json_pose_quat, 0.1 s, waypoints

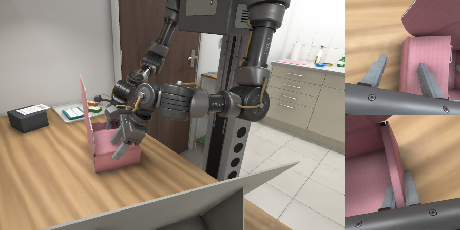R 516 -59 24, 46 1 -89, 2 -100 0, 9. L 516 206 112, 46 -29 -84, -12 -96 26, 55. Base. Camera 611 764 468, -42 -82 -40, -90 43 6
{"right": {"position": [0.516, -0.059, 0.024], "rotation": [0.002, -0.972, -0.008, -0.236], "gripper": 0.009}, "left": {"position": [0.516, 0.206, 0.112], "rotation": [0.141, 0.959, -0.029, 0.243], "gripper": 0.055}, "base": [0.000, 0.000, 0.000]}

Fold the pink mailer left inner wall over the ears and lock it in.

{"right": {"position": [0.517, -0.059, 0.023], "rotation": [0.003, -0.971, -0.010, -0.240], "gripper": 0.007}, "left": {"position": [0.515, 0.175, 0.098], "rotation": [0.123, 0.963, -0.019, 0.240], "gripper": 0.047}, "base": [0.000, 0.000, 0.001]}
